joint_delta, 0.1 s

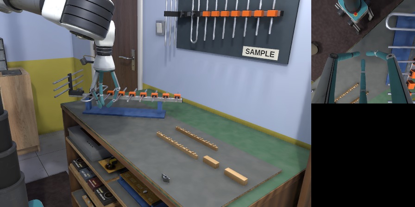R joints 67 66 -89 138 71 -81 56, 381 -218 119, -3 6 -100, 96 29 -1, 23, tips 0 -18 200, 15 9 199, -15 9 199. Torso joints 485. Base. Camera -57 -1120 453, 58 75 -32, 79 -61 2

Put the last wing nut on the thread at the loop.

R483581503484503531434501t500500500i500500500m500500500 B500500500
